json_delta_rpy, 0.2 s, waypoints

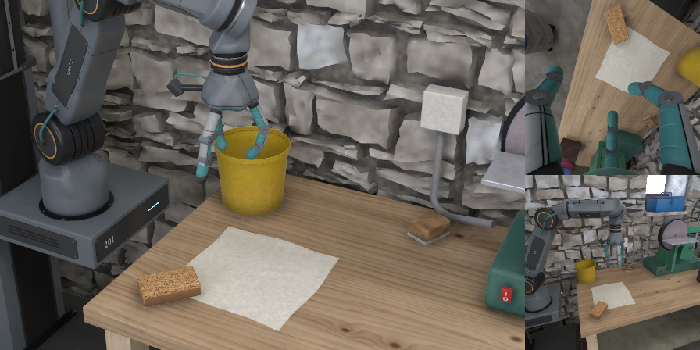R 538 -141 314, 0 0 -100, 9 100 0, 84, tips 0 -83 146, 30 17 146, -29 17 146. Camera 1180 -1267 969, -40 78 -48, 89 46 0

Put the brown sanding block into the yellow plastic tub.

{"arm": {"position": {"x": -7.2, "y": -0.6, "z": -19.9}, "rotation": {"roll": 0.0, "pitch": 0.0, "yaw": -11.6}, "thumb": {"thumb_x": 0.0, "thumb_y": 0.6, "thumb_z": -0.3}, "index": {"index_x": 0.6, "index_y": 0.4, "index_z": 0.3}, "middle": {"middle_x": -0.7, "middle_y": 0.3, "middle_z": 0.3}}}
